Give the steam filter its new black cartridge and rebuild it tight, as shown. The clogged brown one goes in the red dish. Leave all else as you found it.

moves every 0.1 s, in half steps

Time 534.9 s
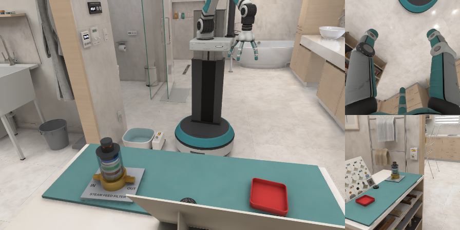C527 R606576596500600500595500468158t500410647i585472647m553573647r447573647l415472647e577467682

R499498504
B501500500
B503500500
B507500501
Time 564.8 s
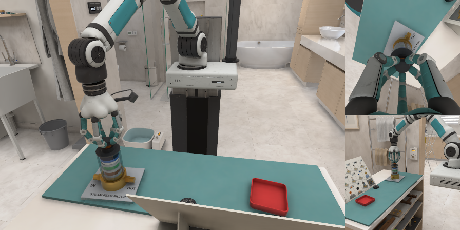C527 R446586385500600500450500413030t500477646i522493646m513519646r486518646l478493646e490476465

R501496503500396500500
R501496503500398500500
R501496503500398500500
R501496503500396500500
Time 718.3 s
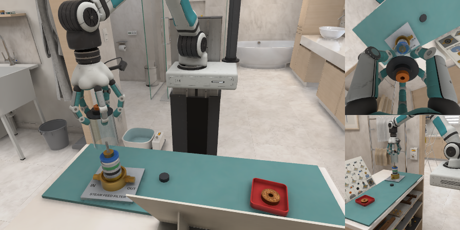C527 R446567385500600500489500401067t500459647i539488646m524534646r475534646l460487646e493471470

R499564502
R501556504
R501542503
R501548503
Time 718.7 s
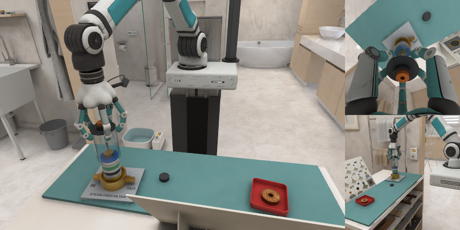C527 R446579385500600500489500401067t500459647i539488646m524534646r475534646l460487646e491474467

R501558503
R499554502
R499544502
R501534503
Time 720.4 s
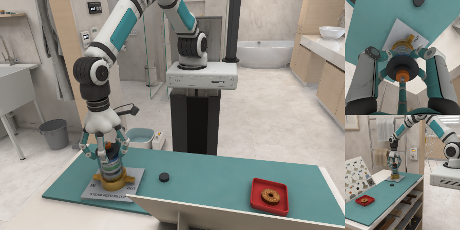C527 R446597385500600500450500413068t500459647i540488646m525534647r475535647l460487647e488480461

R501498503500498500500l499500500
Rt500499500m501500500r500500499
R499496502500498500500i500499500r499500500
R499480502t500497500i502499500m501502500r498502500l498499500
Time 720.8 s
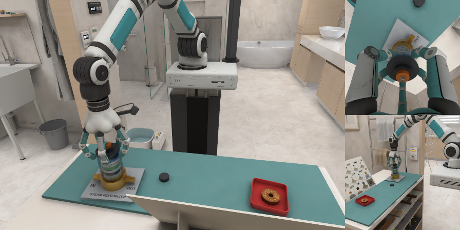C527 R446597385500600500451500413072t500457647i541487646m526535647r474536646l458487647e488480461

R499458502t500493500i507498500m504505500r496505500l494498500
R501434503t500493500i507498500m504506500l493497500
R503424503500498500500i504498500m502504500r498503500l496498500
R518438504500490500500t500499500m501501500
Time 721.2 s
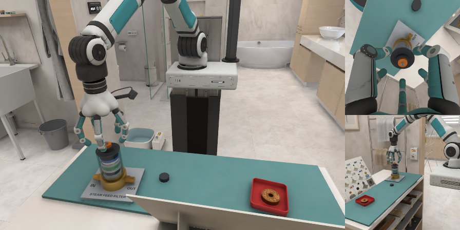C527 R446583386499600500453499412084t500450647i547485646m529541647r471540646l453484647e491476465

R538464505501476498500
R565492508501452498500
R585514511500428500500
R589530513500416500500
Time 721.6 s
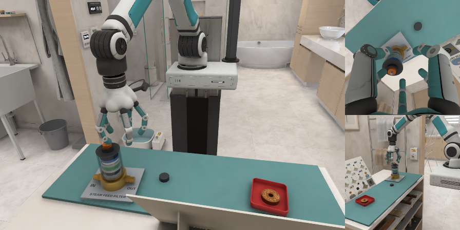C527 R462583387500600500494500400084t500450647i547484646m530540647r471541646l453484647e497471469

R583542510500414500500
R577554510500416500500
R571562510500416500500
R560570511501414498500
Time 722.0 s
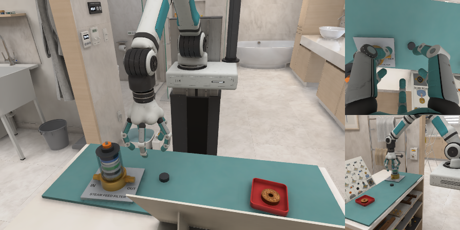C527 R479596389499600500557500418084t500450647i547484646m530540647r471541646l453484647e503470467

R550578509501414498500
R538584507500418500500
R528582506498428499500
R516566503498452499500
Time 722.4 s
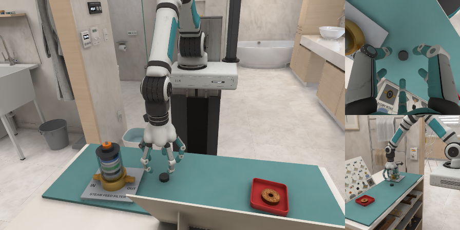C527 R487614390500600500593500462084t500450647i547484646m530540647r471541646l453484647e504476459

R505544504500476500500
R501520504
R499504502
hold
hold
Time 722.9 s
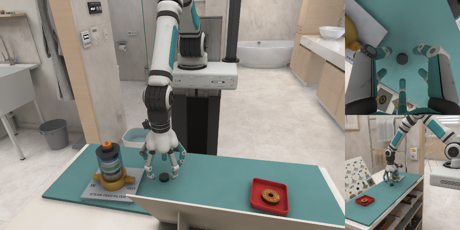C527 R487619390500600500595500468084t500450647i547484646m530540647r471541646l453484647e504479456

R497504501t500502500i499501500m498498500r501499500l502501500
R497510501t500506500i495502500m496496500r503496500l505502500
R499516502t500509500i492503500m495493500r505493500l508503500
R499522502t500511500i490503500m494491500r506491500l510503500
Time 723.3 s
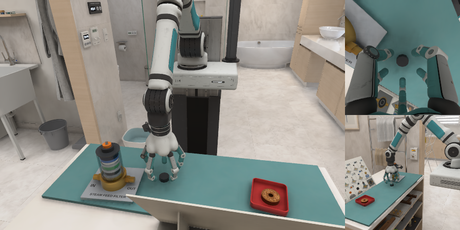C527 R487622390500600500595500468071t500457647i542487646m526535647r474536646l458486647e503481454

R499524504t500511500i489503500m493491500r507491500l511504500
R499522504t500506500i489503500m493491500r507491500l511504500
R499516502t500506500i495502500m496495500r503496500l505502500
R499512502i496502500m497496500r503496500l504501500
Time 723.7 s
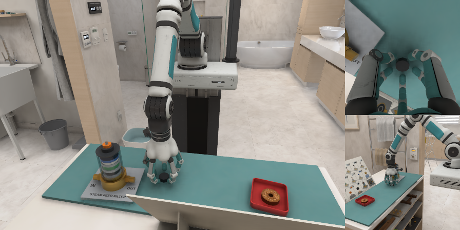C527 R487627390500600500595500468050t500467647i532490647m519526647r480527646l469490647e503484452

R499510502t500506498i495502498m496495498r503496498l506502498
R499506502t500501500i499500500m499499500r500499500l502500500
R499502502i499500500r500499500
hold
Rm501501500l499500500
hold
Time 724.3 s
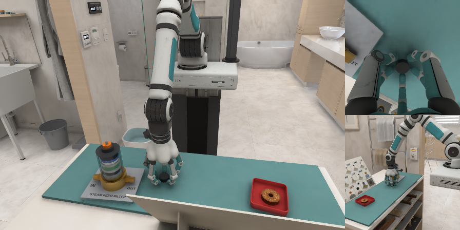C527 R487628390500600500595500468045t500469647i529490646m518525647r482525646l471490647e502485451

Rt500502500m499498500l502501500
Rt500506500i496501501m497496500r502497501l505502500
Ri493502500r505494500
Rt500506499i496502500m497496500r504495500l505502500
Rt500505500i495502500m497496500r503495500l505502500
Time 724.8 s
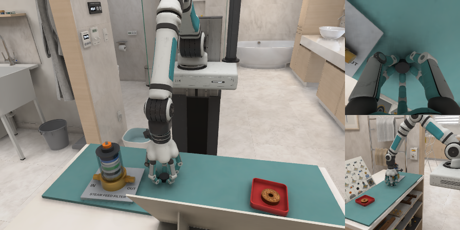C527 R487628390500600500595500468035t500475647i524492647m515521647r485521647l476492647e502485451

Rt500501500i499500500m499499500r500499500l501500500
R497500503t500506497i492502496m495493496r505493496l508502496
Rt500511493i485505491m490486491r510487491l515505491
R499496502t500515492i481507489m488482488r513483488l520507488
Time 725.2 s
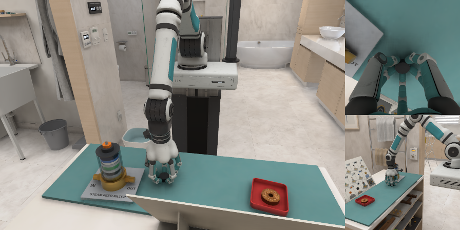C527 R487628390500600500595500468031t500477646i522493646m514519646r486519646l478493646e502485451

R499480502i482506490m488483489l519506489
R499460502498498499500r511484490l518505490
R497436501498490499500
R493414502500478500500
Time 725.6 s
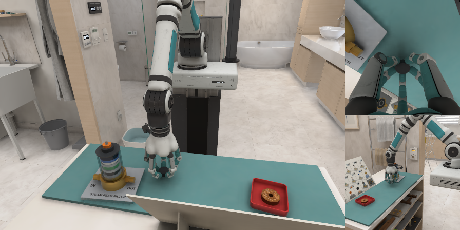C527 R487620390500600499596500471030t500478646i522493645m513519646r487519645l478493645e503480455

R487402502500466500500
R479402499500460500500
R469406497502458501500
R458408498503456499500
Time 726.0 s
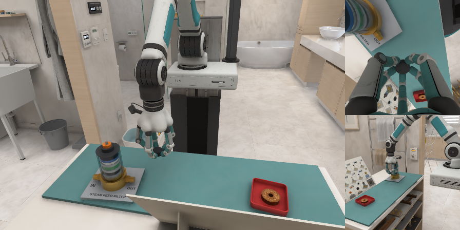C527 R482599390500600500600500500030t500478646i522493645m513519646r487519645l478493645e504471466

R444416495501456498500
R432426493500456500500
R420442493500456500500
R412456492500456500500
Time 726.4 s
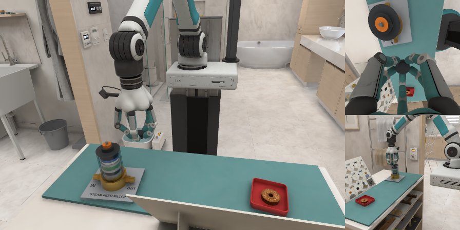C527 R468582388501600500594500534030t500478646i522493645m513519646r487519645l478493645e500469470

R407470492500458500500i483507490m489483489
R409480493500462500500
R427490495499474502500
R450496497499488502500
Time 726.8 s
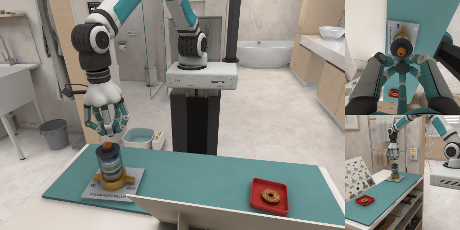C527 R449578386501600500581499558030t500478646i522493645m513519645r487519645l478493645e493473468

R475498498
R493498502
hold
hold
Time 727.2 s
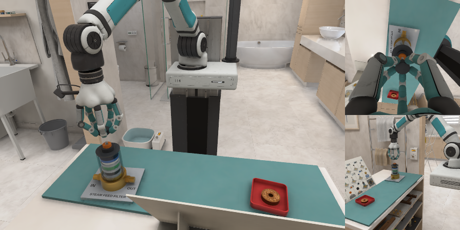C527 R445578386500600500581500559030t500478646i522493645m513519645r487519645l478493645e491474467

R502512501
R502524501
R500530500
R499528502
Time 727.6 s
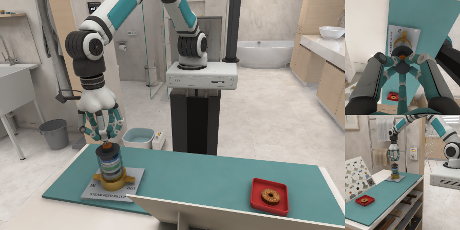C527 R445582385500600500581500559030t500478646i522493645m513519645r487519645l478493645e491475466

R501522504
R501514503
hold
hold
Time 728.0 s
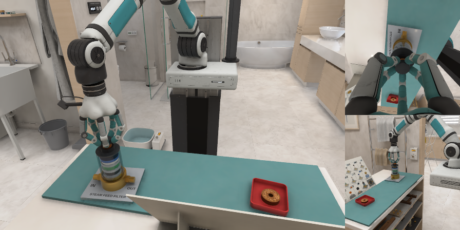C527 R446586385500600500581500559030t500478646i522493645m513519645r487519645l478493645e490477465

Ri483508491m490483489
hold
R499498502500506500500
R499498502500544500500
R499498502500584500500
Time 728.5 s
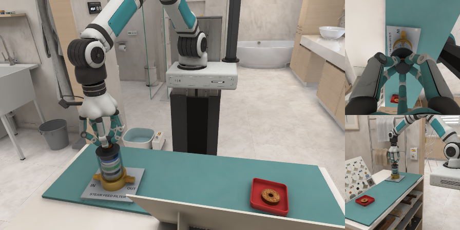C527 R446586385500600500588500547030t500478646i522493645m514519645r487519645l478493645e490477464

R501498504500600500500
R501498503500602500500
R501498503500604500500
R501498503500604500500
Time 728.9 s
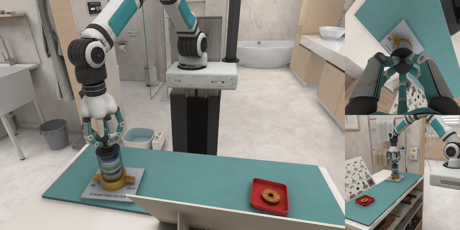C527 R446586385500600500596500471030t500478646i522493645m514519645r487519645l478493645e490476465

R501498503500602500500
R501498503500602500500
R501498503500604500500
R501498503500604500500
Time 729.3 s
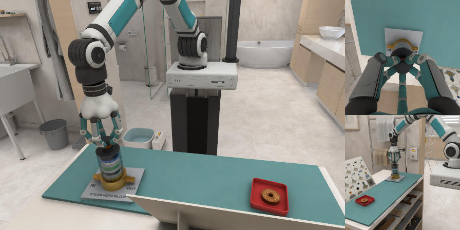C527 R446586385500600500546500411030t500478646i522493645m514519645r487519645l478493645e490476465

R501498503500602500500
R501498503500602500500
R501498503500604500500
R501498503500604500500m490483490l518504491
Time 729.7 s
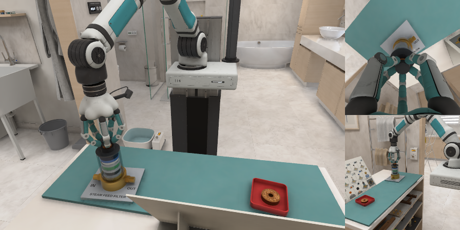C527 R446586385500600500469500405030t500478646i522493645m514519645r487519645l478494645e490477464

R501498503500604500500
R501498503500604500500
R501498503500602500500
R501498503499602502500
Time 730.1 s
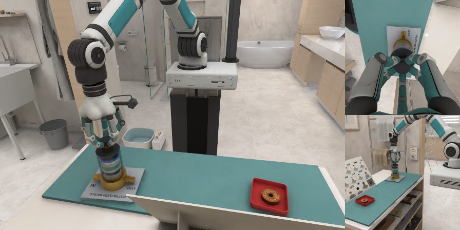C527 R446586385500600501410500456030t500478646i522493645m514519645r487519645l478493645e490477464

R502498501499604502500
R502498501500604500500
R499498502500602500500
R499498502500602500500
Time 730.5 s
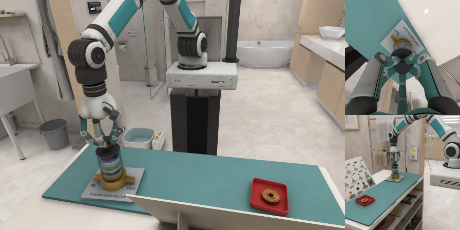C527 R446586385500600501406500533030t500478646i522493645m514519645r487519645l478493645e490477464

R499498502500604500500
R499498502499604502500
R499498502499602502500
R501498503500602500500
